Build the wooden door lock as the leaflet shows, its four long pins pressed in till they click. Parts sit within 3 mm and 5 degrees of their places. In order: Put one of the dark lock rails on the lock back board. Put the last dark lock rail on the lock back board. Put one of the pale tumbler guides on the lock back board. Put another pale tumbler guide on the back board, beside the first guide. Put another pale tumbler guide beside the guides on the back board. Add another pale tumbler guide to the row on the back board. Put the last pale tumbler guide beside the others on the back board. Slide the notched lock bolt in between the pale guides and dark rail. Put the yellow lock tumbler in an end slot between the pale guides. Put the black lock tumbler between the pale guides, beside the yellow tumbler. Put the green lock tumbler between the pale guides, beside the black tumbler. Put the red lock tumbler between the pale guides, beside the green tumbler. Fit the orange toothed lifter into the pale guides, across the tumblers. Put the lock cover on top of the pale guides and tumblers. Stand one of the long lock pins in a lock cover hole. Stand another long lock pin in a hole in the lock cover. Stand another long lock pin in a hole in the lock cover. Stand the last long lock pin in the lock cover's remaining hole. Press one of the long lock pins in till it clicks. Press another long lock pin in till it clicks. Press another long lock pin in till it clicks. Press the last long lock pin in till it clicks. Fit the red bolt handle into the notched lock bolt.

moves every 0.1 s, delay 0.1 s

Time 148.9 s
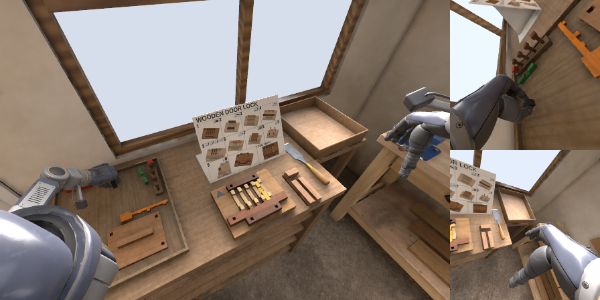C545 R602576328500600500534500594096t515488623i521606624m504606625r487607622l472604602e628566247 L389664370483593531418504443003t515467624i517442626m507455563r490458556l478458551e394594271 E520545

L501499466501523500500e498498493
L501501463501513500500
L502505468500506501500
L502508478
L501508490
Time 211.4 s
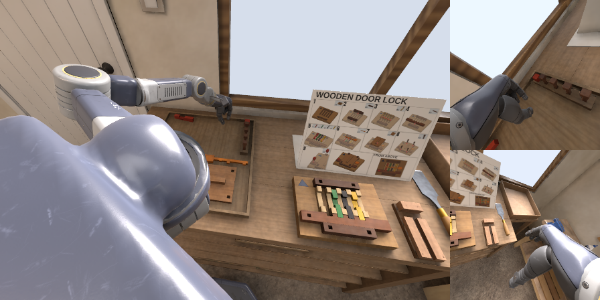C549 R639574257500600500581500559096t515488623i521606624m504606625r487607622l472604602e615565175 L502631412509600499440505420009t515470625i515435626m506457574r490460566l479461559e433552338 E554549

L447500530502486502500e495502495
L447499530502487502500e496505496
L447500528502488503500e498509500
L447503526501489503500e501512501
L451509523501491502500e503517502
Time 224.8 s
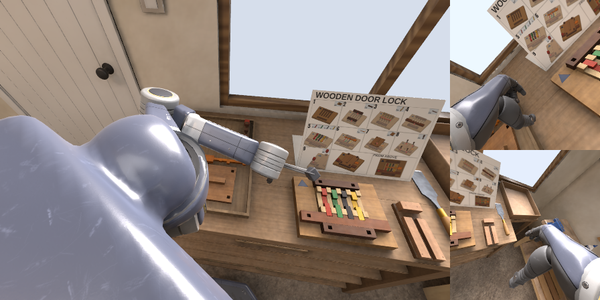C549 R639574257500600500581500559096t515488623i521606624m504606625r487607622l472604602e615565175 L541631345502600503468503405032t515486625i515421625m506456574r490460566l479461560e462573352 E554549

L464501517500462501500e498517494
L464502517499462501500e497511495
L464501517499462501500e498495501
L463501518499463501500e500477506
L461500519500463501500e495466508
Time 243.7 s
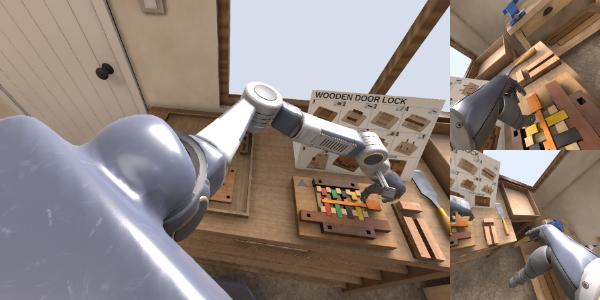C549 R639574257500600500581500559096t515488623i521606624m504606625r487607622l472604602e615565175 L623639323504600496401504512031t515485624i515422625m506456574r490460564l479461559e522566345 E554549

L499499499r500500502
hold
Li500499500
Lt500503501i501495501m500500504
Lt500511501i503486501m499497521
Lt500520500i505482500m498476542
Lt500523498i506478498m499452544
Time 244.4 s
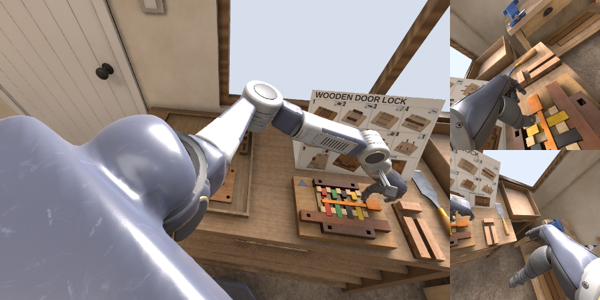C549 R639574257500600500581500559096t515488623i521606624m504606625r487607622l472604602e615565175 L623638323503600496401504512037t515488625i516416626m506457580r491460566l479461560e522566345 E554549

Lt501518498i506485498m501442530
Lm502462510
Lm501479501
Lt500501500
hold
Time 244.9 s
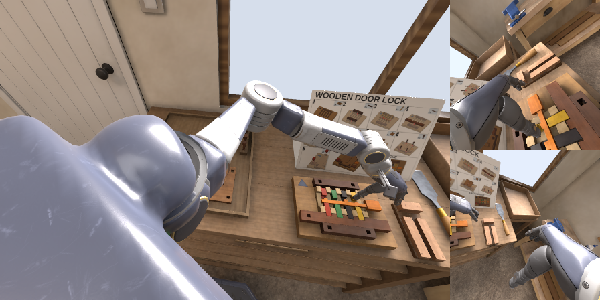C549 R639574257500600500581500559096t515488623i521606624m504606625r487607622l472604602e615565175 L623638323503600496401504512096t515512623i523394624m506398626r491460566l479461560e522566345 E554549

hold
hold
L496491500500501500500t500492501i500508501m500508500e498493502
L490482501500503500500t500489501i500512501m500512500
L476479504500507500500t500488501i500513501m500512500
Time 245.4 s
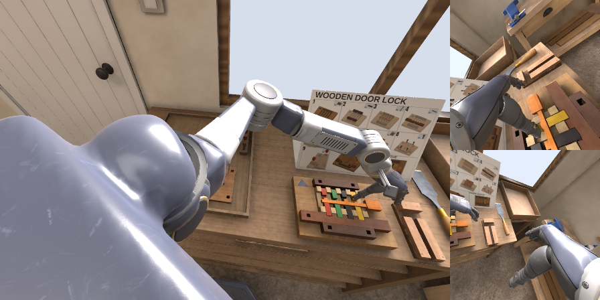C549 R639574257500600500581500559096t515488623i521606624m504606625r487607622l472604602e615565175 L623636323503600496401504512096t515511623i524396625m506395625r491460566l479461560e522564345 E554549

L460481507500510500500t500488500i500511500m500512500
L447488510500514500500t500488500i500511500m500512500e452501520
L439495511500517500500t500487500i500510500m500512500e445508517
L436498512500520500500t500487500i500511500m500512500e443514512
L436499512500522500500t500489500i500511500m500512500e446517506
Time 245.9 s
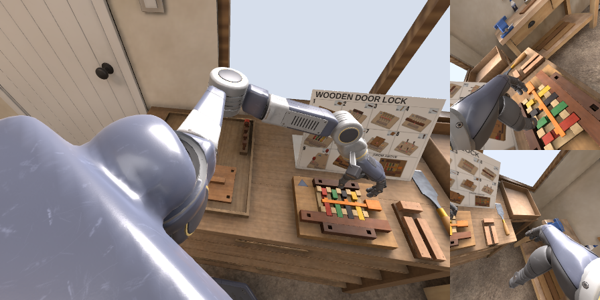C549 R639574257500600500581500559096t515488623i521606624m504606625r487607622l472604602e615565175 L601629327503600496406504533060t515491624i523416626m506415625r491460566l479461560e501563355 E554549

L436500511500523501500t500490500i500512500m500512500e449517501
L436500510500524501500t500491500i500506500m500505500e453515497
L436500511500526500500t500498500i500506500m500505500e458510495
L436500511500527500500t500497500e463505494
L436500511500527500500i500503499m500502499r500500499e467502493
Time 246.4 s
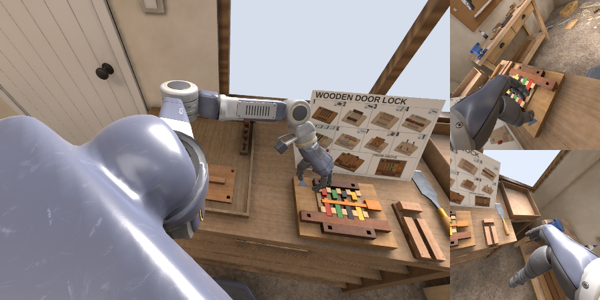C549 R639574257500600500581500559096t515488623i521606624m504606625r487607622l472604602e615565175 L566629334502600496428504570033t515477624i523429626m506429626r491460566l479461560e472570355 E554549

L436500511499526501500t500493499i500504499m500504499r500500498l500500498e469500492
L435500511499526501500t500499500i500501500m500501500r499500500l500500499e470497491
L435500512500526500500t500496499i500502500m500503500r500500499e473495491
L436500512500524500500t500501500i500498500m501499500r500500501l500500501e473493490
L436501511500523501500e474492489
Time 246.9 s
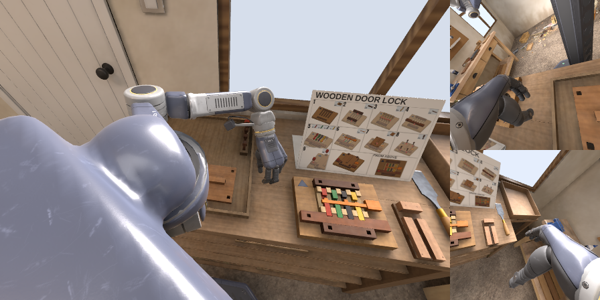C549 R639574257500600500581500559096t515488623i521606624m504606625r487607622l472604602e615565175 L532629340501600496470504595025t515473624i523434625m506433625r490460565l479461559e454570350 E554549

L435501511500521501500e473490487
L437503511500519501500e474490486
L442510510500517501500e479493487
L451517508499514500500e485488491
L468522506500509500500e493492496
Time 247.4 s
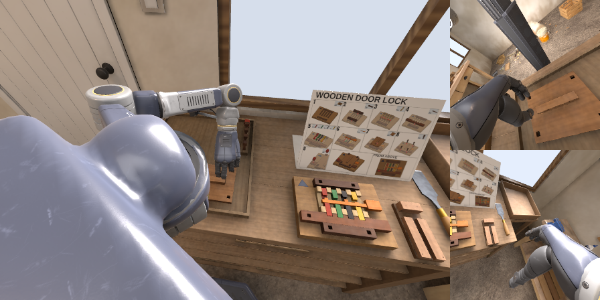C549 R639574257500600500581500559096t515488623i521606624m504606625r487607622l472604602e615565175 L499631347500600496506504600027t515474624i523432625m507432625r490460566l479461559e439565342 E554549

L484522503500505501500e500501500
L495516500500503501500
L499509500
L499504499
L499502499
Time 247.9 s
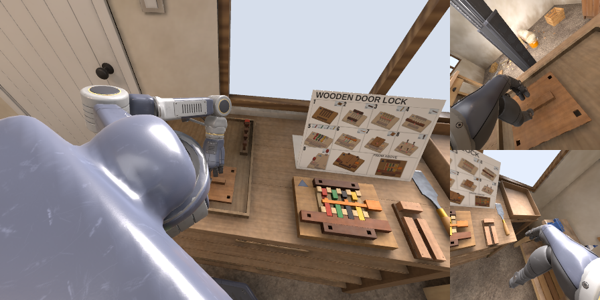C549 R639574257500600500581500559096t515488623i521606624m504606625r487607622l472604602e615565175 L490640348500600495516505599027t515474624i523432625m507432625r490460566l479461559e437565341 E554549

L499501499
L500501499
L500500499
hold
hold
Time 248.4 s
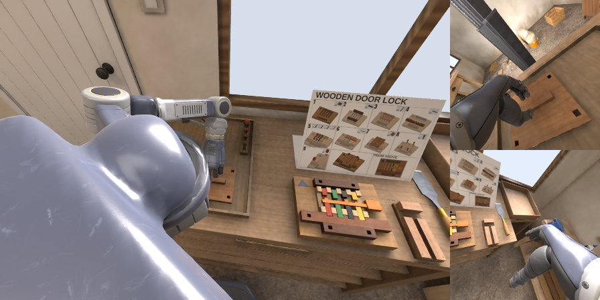C549 R639574257500600500581500559096t515488623i521606624m504606625r487607622l472604602e615565175 L490641348499600495516505599027t515474624i523432625m507432625r490460566l479461559e437565341 E554549

hold
hold
L500500498
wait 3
L500505499
L500511498
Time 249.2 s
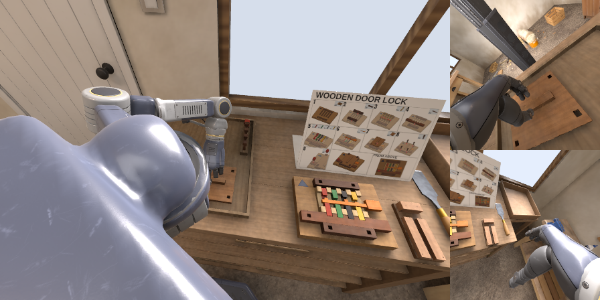C549 R639574257500600500581500559096t515488623i521606624m504606625r487607622l472604602e615565175 L490641348499600496516505599027t515474624i523432625m507432625r490460566l479461559e437565341 E554549

L499512498
L499510499501499500500
L500506499
L499501499500500500500
L499499499
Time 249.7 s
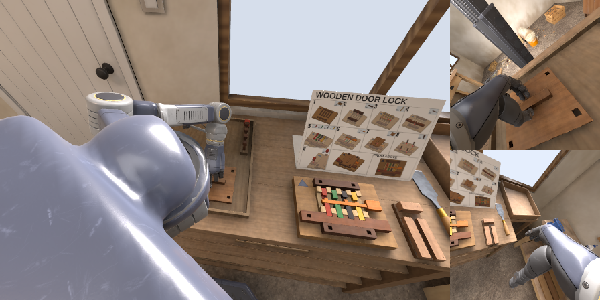C549 R639574257500600500581500559096t515488623i521606624m504606625r487607622l472604602e615565175 L490647348499600496515504599027t515474624i523432625m507432625r490460566l479461559e438569341 E554549

hold
Lt500497500i500503500m500503500
L500500499t500496500i500504500m500504500
hold
Lt500497500i500504500m500504500
L499500499t500502500i500504500m500504500
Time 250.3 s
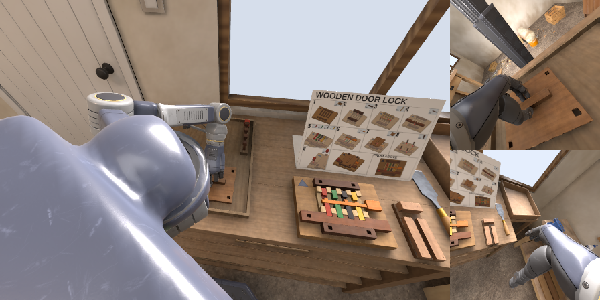C549 R639574257500600500581500559096t515488623i521606624m504606625r487607622l472604602e615565175 L490647348499600496516504599020t515471624i523436625m507436625r490460566l479461559e438569341 E554549

Li500504500m500504500
Lt499500500i500499500m499500500
L500500500t500491498i500502499m499502499r500500499l500500499
Lt501483495i499506498m499506497r500500497l500500497
Lt502479493i499509497m500509496l501500497
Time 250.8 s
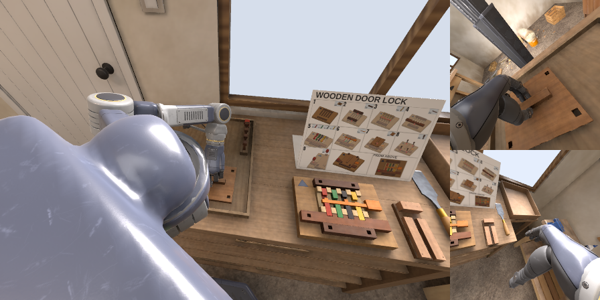C549 R639574257500600500581500559096t515488623i521606624m504606625r487607622l472604602e615565175 L490647348499600496516504599017t515470624i524438625m506438625r490460566l479461559e438569341 E554549

Lt502481494r500500497
Li498510497m500510496r500500497l501499498
L500498499l500500498
L500491498500498500500r500500497l500500498
L502482498500496500500i499509497r500500497l500500498e497489500
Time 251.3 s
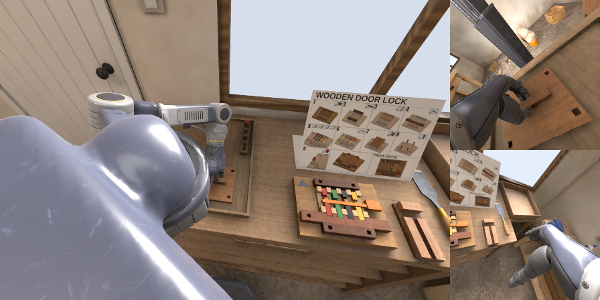C549 R639574257500600500581500559096t515488623i521606624m504606625r487607622l472604602e615565175 L490647348499600496515504599015t515469624i523439625m507439625r491460561l479460555e438569341 E554549

L510472497501493500500
L521465494500490500500m499509496r500499497l500499498
L535466490500486500500
L548472487500482500500e512494510
L555480485500478500500r499499499l500499499e517499512
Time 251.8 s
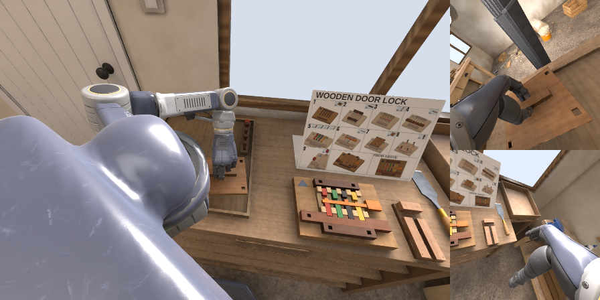C549 R639574257500600500581500559096t515488623i521606624m504606625r487607622l472604602e615565175 L502632345500600496496504600015t515469624i524439625m506439625r491459557l479460552e438564342 E554549

L558487485500476500500e517504511
L559493484500474499500e519505511
L559496484500472499500r500499499l500499499e521504511
L559498484500471499500e523504511
L560499484501471499500e524504511
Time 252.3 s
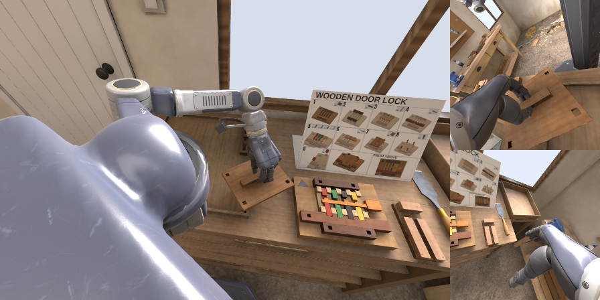C549 R639574257500600500581500559096t515488623i521606624m504606625r487607622l472604602e615565175 L534627337501600496450504587015t515469624i524439625m506439625r490458556l478458551e448565348 E554549

L560499484501471499500e529500512
L560499484500472499500e536491514
L560499485501473499500e544485514
L560499485501473499500e552479512
L560499484501475498500e558473509
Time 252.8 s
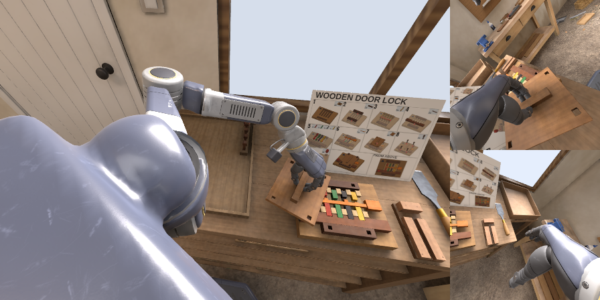C549 R639574257500600500581500559096t515488623i521606624m504606625r487607622l472604602e615565175 L567627329502600498413503550015t515469624i524439625m506439625r490458556l478458551e466562355 E554549

L559499485501478498500e565473502
L555501486501482499500e563479496
L549504488501485499500e556491492
L534510491501489499500e540500492
L518516495501494499500e525507494
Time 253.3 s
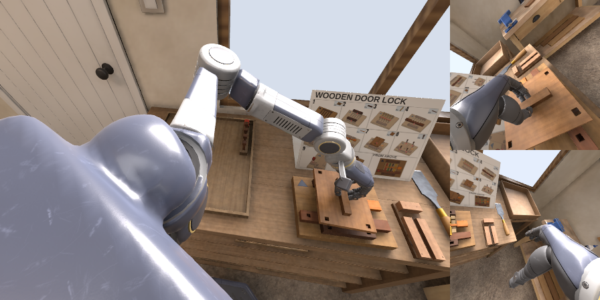C549 R639574257500600500581500559096t515488623i521606624m504606625r487607622l472604602e615565175 L595629321503600499402503517015t515469624i524439625m506439625r490458556l478458551e498551356 E554549

L507514499501497499500e512509497
L501508501e504508499
L499505501e501505500
Le500503500
hold
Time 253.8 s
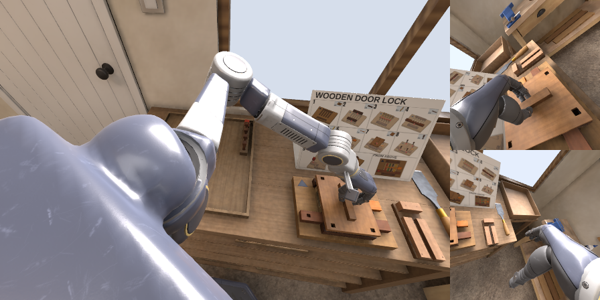C549 R639574257500600500581500559096t515488623i521606624m504606625r487607622l472604602e615565175 L599635321504600499401504513015t515469624i524439625m506439625r490458556l478458551e505554354 E554549

L499499499
hold
hold
hold
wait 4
L498502500499500499500
